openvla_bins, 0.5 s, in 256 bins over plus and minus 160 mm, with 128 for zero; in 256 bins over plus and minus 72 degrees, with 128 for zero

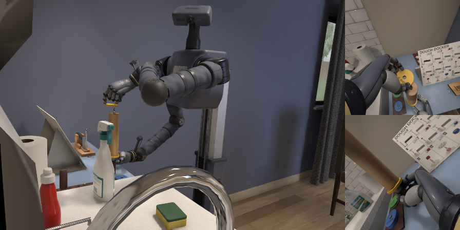R -285 220 1343, -5 20 -98, -97 -22 0, 22, tips 15 28 124, 21 65 126, 6 66 126, -11 63 122, -28 61 109. L -277 -60 1263, -44 78 45, 74 3 67, 27, tips 16 -18 124, 16 -75 125, 6 -45 63, -10 -42 56, -22 -42 51. Base. Camera 535, 7 -98 -17

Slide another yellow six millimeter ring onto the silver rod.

128 128 128 128 128 128 18 128 128 128 128 128 128 128 128 128 128 128 128 128 128 128 135 129 144 128 131 128 30 128 128 128 128 128 128 128 128 128 128 128 128 128 128 128 128 128 128
